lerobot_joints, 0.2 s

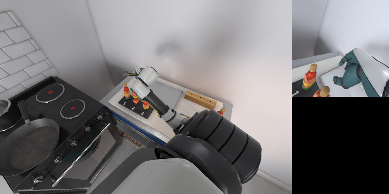R joints 5 27 124 -2 -80 50, 476 -373 223, 36 1 -93, 75 -60 29, 21, tips 15 22 125, 16 72 126, 6 43 74, -10 40 66, -21 39 60. Torso joints 451. Base. Head -43 50. Camera 47 -57 689, 47 -43 -77, -68 -73 0
{"j1.pos": 5.2, "j2.pos": 26.8, "j3.pos": 123.7, "j4.pos": -1.7, "j5.pos": -80.4, "j6.pos": 50.4, "grip.pos": 22, "thumb_x.pos": 15.2, "thumb_y.pos": 21.7, "thumb_z.pos": 124.6, "index_x.pos": 15.5, "index_y.pos": 72.1, "index_z.pos": 126.0, "middle_x.pos": 6.1, "middle_y.pos": 43.5, "middle_z.pos": 74.1, "ring_x.pos": -9.7, "ring_y.pos": 40.2, "ring_z.pos": 66.0, "little_x.pos": -20.9, "little_y.pos": 38.6, "little_z.pos": 59.7, "t1.pos": 450.9, "forward.pos": 0.0, "left.pos": 0.0, "turn_left.pos": 0.0, "pan.pos": -42.7, "tilt.pos": 50.4}

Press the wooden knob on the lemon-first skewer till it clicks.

{"j1.pos": 6.9, "j2.pos": 18.3, "j3.pos": 123.5, "j4.pos": -16.9, "j5.pos": -85.5, "j6.pos": 50.3, "grip.pos": 22, "thumb_x.pos": 15.1, "thumb_y.pos": 21.7, "thumb_z.pos": 124.6, "index_x.pos": 15.5, "index_y.pos": 72.7, "index_z.pos": 125.9, "middle_x.pos": 6.5, "middle_y.pos": 44.1, "middle_z.pos": 73.7, "ring_x.pos": -9.7, "ring_y.pos": 40.3, "ring_z.pos": 65.2, "little_x.pos": -20.7, "little_y.pos": 38.6, "little_z.pos": 59.8, "t1.pos": 450.9, "forward.pos": 0.0, "left.pos": 0.0, "turn_left.pos": 0.0, "pan.pos": -42.7, "tilt.pos": 50.4}
